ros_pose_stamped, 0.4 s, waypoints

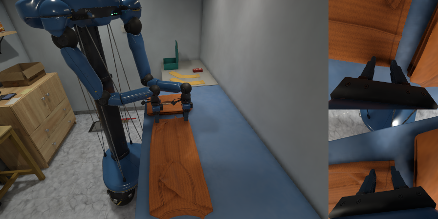R 320 122 816, 1 -1 -100, -69 73 -1, 43. L 465 263 816, 1 -1 -100, -69 73 -1, 42. Base. Camera 1038 -566 1528, -58 61 -54, 75 66 -6
right_pose: {position: {x: 0.3200, y: 0.1218, z: 0.8160}, orientation: {x: -0.370, y: 0.929, z: -0.006, w: 0.003}}
right_gripper: {position: 0.0425}
left_pose: {position: {x: 0.4651, y: 0.2625, z: 0.8158}, orientation: {x: -0.370, y: 0.929, z: -0.006, w: 0.002}}
left_gripper: {position: 0.0419}
base: {forward: 0.0000, left: 0.0000, turn_left: 0.000}

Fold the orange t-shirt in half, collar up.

right_pose: {position: {x: 0.3190, y: 0.1219, z: 0.7986}, orientation: {x: -0.370, y: 0.929, z: -0.005, w: 0.004}}
left_pose: {position: {x: 0.4638, y: 0.2626, z: 0.7984}, orientation: {x: -0.370, y: 0.929, z: -0.005, w: 0.003}}
base: {forward: 0.0001, left: 0.0005, turn_left: -0.001}
